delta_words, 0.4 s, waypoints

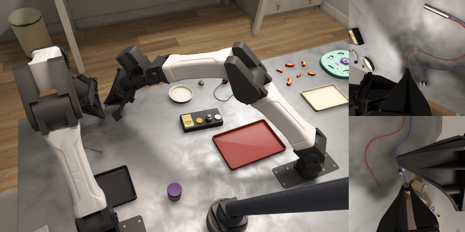R -216 667 613, -72 65 26, -68 -73 -6, 11. L -226 668 554, 56 81 18, -83 55 13, 0. Camera 719, 1 77 64, 100 -1 0

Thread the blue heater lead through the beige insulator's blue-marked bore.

R tipaway 0 close 3 L left 2 up 2 away 11 ccw 2
